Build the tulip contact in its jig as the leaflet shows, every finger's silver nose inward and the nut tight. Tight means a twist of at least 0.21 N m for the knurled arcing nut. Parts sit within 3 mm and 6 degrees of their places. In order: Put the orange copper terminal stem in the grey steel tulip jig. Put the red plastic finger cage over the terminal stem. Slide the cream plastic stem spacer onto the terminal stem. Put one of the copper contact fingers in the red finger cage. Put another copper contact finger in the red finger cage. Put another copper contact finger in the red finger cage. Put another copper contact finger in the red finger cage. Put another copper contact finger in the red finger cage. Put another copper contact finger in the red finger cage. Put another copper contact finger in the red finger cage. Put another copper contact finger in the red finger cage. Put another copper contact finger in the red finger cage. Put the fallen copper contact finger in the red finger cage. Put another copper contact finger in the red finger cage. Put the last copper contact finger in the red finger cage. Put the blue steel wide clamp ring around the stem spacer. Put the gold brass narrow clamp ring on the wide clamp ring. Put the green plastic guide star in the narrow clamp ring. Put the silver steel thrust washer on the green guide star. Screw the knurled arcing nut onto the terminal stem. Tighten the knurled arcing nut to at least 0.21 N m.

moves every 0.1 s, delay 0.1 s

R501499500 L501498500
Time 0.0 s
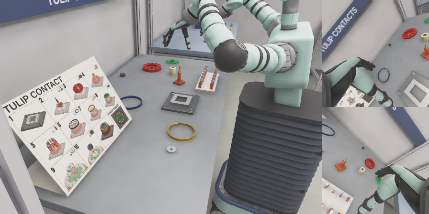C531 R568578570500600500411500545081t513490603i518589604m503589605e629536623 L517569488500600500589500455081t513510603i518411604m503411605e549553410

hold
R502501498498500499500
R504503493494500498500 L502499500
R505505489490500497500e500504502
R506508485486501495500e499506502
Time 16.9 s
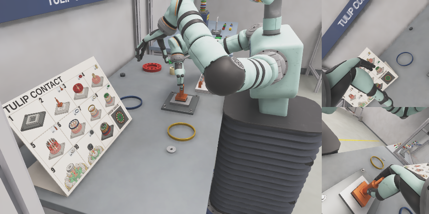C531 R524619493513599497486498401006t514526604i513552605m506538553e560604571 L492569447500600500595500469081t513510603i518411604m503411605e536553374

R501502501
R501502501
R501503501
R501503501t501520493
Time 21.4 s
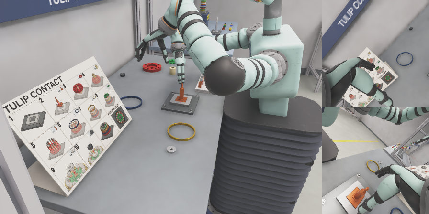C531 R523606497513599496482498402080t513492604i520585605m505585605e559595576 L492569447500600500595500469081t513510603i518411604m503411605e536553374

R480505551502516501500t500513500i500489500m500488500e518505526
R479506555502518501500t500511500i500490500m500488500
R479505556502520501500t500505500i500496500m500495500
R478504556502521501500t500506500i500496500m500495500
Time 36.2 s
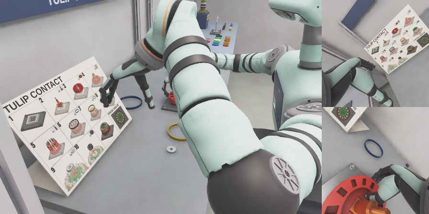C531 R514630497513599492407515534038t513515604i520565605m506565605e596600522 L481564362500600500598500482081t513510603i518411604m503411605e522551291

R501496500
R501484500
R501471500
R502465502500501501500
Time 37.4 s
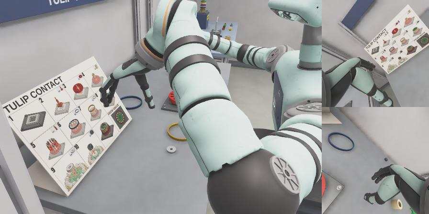C531 R516612537506600494410508544038t513514604i520564605m505564605e605590527 L481564362499600500598501482081t513510603i518411604m503411605e522551291

R505506564503505502500e496506498
R504508564503505502500
R504509563503504503500
R504513561504504503500
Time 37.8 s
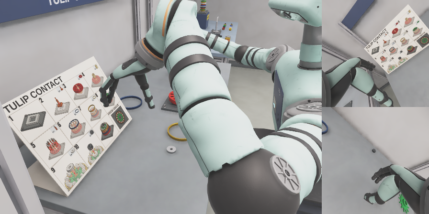C531 R518616566503600496413504549038t513514604i520564605m505564605e601591526 L481564362500600500598501482081t513510603i518411604m503411605e522551291

R504515556504505502500
R503517539503504502500
R501517521503503501500
R501510509
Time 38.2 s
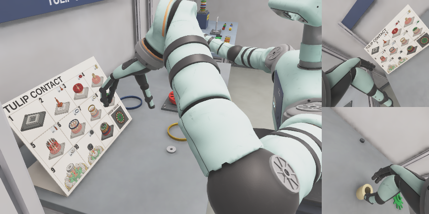C531 R519624585500600498416501554038t513514604i520564605m505564605e592590524 L481564362500600500598500482081t513510603i518411604m503411605e522551291

R501503502
hold
hold
hold
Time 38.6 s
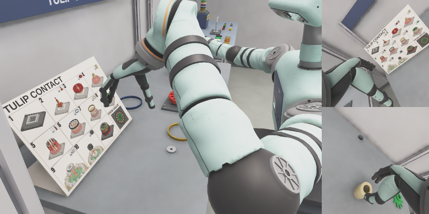C531 R519625586500600500416500555038t513514604i520564605m505564605e592590524 L481564362500600500598500482081t513510603i518411604m503411605e522551291

hold
hold
R500498498
hold
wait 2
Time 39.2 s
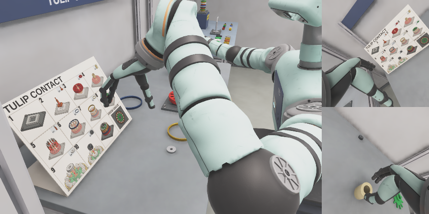C531 R519625585500600500416500555038t513514604i520564605m505564605e592590524 L481564362500600500598500482081t513510603i518411604m503411605e522551291

R501506498t500496500i500504500m500504500
R501514497
R501514498
R501510498
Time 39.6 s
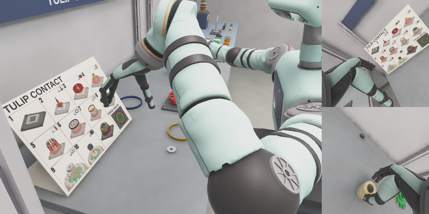C531 R519630585500600500416500555045t513510604i520568605m506568605e592593524 L481564362500600500598500482081t513510603i518411604m503411605e522551291

R501505498
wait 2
Rt500504500i500497500m500497500
Rt500506500i500495500m500495500
hold
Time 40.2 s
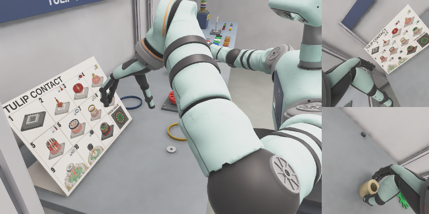C531 R519632585500600500416500555043t513511604i520567605m506567605e592594523 L481564362500600500598500482081t513510603i518411604m503411605e522551291

Rt500505500i500495500m500495500
Rt500504500i500495500m500495500
Ri500495500m500495500
Rt499500500i499499500m500499500
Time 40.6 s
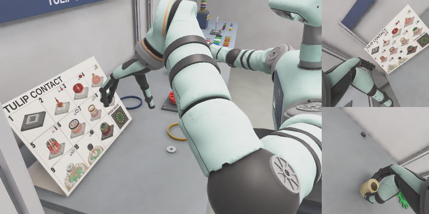C531 R519632585500600500416500555034t513515604i521561605m506562605e592594523 L481564362500600500598500482081t513510603i518411604m503411605e522551291

Rt500507499i499498499m500498499
Rt501514498i499495499m500495498
Rt502518496i499493498m500493497
Rt501516497
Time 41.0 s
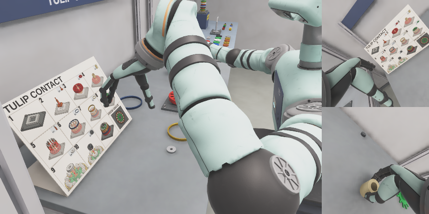C531 R519632585500600500416500555032t513517604i520561605m506561605e592594523 L481564362500600500598500482081t513510603i518411604m503411605e522551291

Rt501516496i499491498m500491497
R501496499500499501500m500491498
R501490498
R500484494500499500500
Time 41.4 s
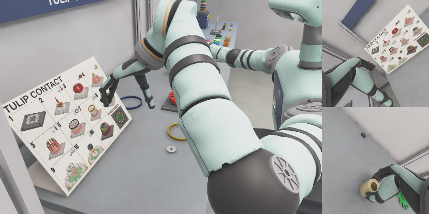C531 R519630585500600500416500554031t513517604i520560605m506561605e593593524 L481564362500600500598500482081t513510603i518411604m503411605e522551291

R499480479500498500500
R498481463500496500500
R498489450500495500500
R497496444500495500500
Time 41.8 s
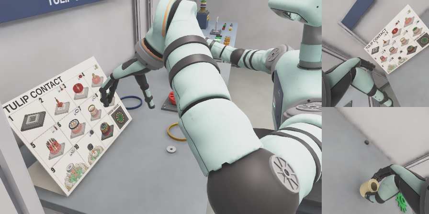C531 R517624571500600501413499550031t513517604i520560605m506561605e601595525 L481564362500600500598500482081t513510603i518411604m503411605e522551291

R497498452499496500500
R498498466
R499498482
R500498493
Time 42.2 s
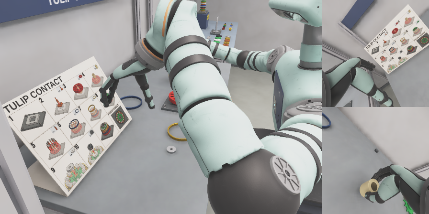C531 R516624556500600500412499547031t513517604i520560605m506561605e606597525 L481564362500600500598500482081t513510603i518411604m503411605e522551291

hold
hold
hold
hold
R501496499 L501497499
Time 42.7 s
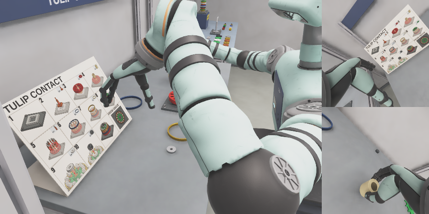C531 R516624555500600500412500547031t513517604i520560605m506561605e606597525 L481564362500600500598500482081t513510603i518411604m503411605e522551291

R501491499e499491500 L502492499e503491500
R501485499e500483500 L503486499e506483499
R502479499e500478498 L503480498500500501500e506478499
R502476499e499476497 L503477498e505476500
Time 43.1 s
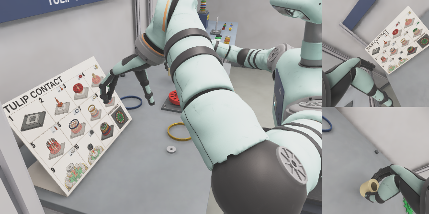C531 R516619555500600500412500547031t513517604i520560605m506561605e607590525 L481560362499600500598501482081t513510603i518411604m503411605e525544291

R502473499e498474497 L502474499e505474502
R501475499e498477497 L500475499e503476502
R500478499e498479497 L500478499e503479501
R500481499e498481497 L500481500e503481501
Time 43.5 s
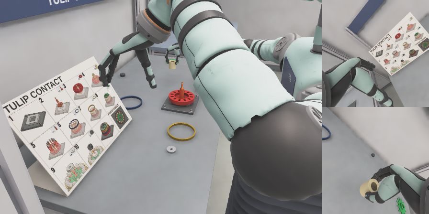C531 R516608555500600500412500547031t513517604i520560605m506561605e606579524 L482549361499600500598501482081t513510603i518411604m503411605e527533291

R501482500e498483497 L501483500e502482501
R501482500501500501500e498484496 L501484499e502483500
R501479499e498480496 L501479499e503480500
R501477498e497477497 L501477499e503477501
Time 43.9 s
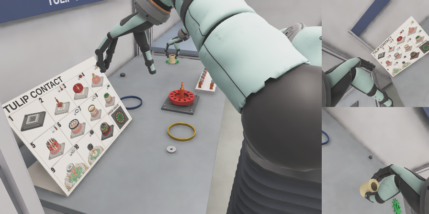C531 R516601555499600500411499547031t513517604i520560605m506561605e606571523 L481542361499600500598501482081t513510603i518411604m503411605e528524291

R501479499e497479497 L501480499e503479501
R501481499e497481497 L501482499e502482501
R500481499e497481497 L500481499e502481501
R500480499e496480497 L500480499e502480501
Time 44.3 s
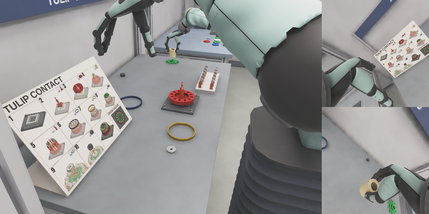C531 R516592555499600500412499547031t513517604i520560605m506561605e606561522 L481533361499600500598501482081t513510603i518411604m503411605e530514291

R501480499e497480497 L501480499e502480501
R502479499500500500500e497479497 L501480499e502479501
R502478499e497478497 L501479499e501478501
R501478499e496478497 L500478500e501477502
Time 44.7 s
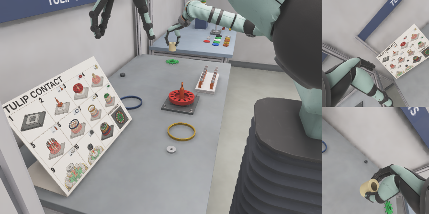C531 R516583555499600500411499546031t513517604i520560605m506561605e606552521 L481524361499600500598501482081t513510603i518411604m503411605e531505292

R500479499e496478497 L500480500e501477501
R500483499500500499500e497479497 L501483499e502479500
R501487499e497484497 L501488499e501483500
R501493499e498493498 L500493499e500491500
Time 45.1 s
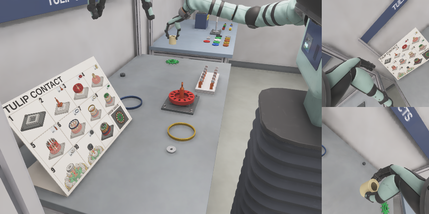C531 R516576555500600500411500547031t513517604i520560605m506561605e605543520 L481516362499600500598501482081t513510603i518411604m503411605e532495291

hold
hold
hold
hold
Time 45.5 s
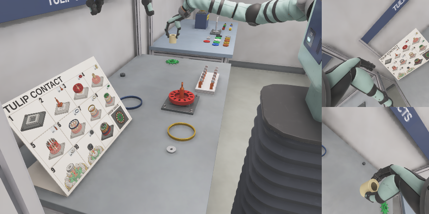C531 R516575555500600500412500547031t513517604i520560605m506561605e605543519 L481516362499600500598501482081t513510603i518411604m503411605e532495291

hold
R503500487500501500500
R505505474500503500500
R508508461500505500500
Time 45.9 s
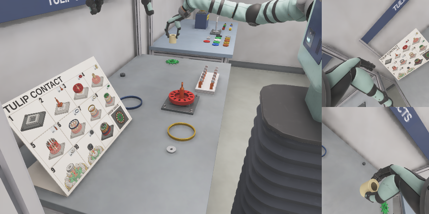C531 R516576552500600500412500548031t513517604i520560605m506561605e607544520 L481516362499600500598501482081t513510603i518411604m503411605e532495291

R509510450500507500500
R509510445499509500500
R509510442499510500500
R509511442499510500500
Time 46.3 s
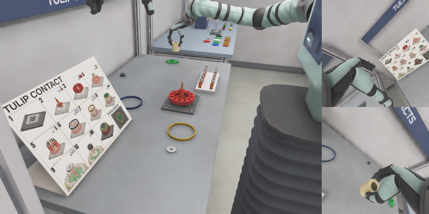C531 R519581530500600500419500558031t513517604i520560605m506561605e613549519 L481516362499600500598501482081t513510603i518411604m503411605e532495291

R509512442499511500500
R509514443499512499500
R509518446500512499500
R507526455500512500500
